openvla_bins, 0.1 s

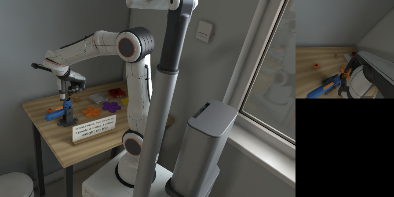R -407 -3 1272, -14 85 50, 23 -46 86, 10, tips 24 44 155, 25 89 156, 8 61 105, -14 57 93, -30 55 85. Base. Camera 859, 16 -85 -50

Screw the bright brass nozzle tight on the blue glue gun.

128 128 129 133 99 110 19 128 128 128 128 128 128 128 128 128 128 128 128 128 128 128 128 128 128
